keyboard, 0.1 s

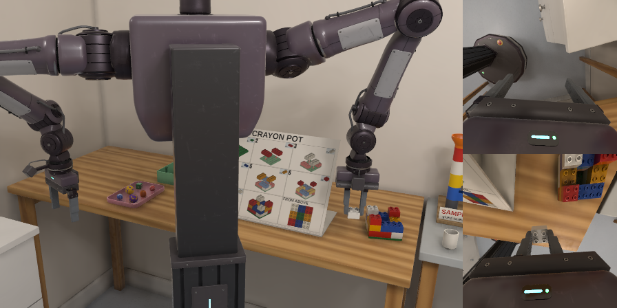R 347 548 1178, 0 100 0, 99 0 -17, 30. L -473 568 1202, 0 100 0, -70 0 71, 110. Base. Camera 663, 0 31 95, 100 -1 0

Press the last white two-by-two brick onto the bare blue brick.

R> d24 r1 w7 x10
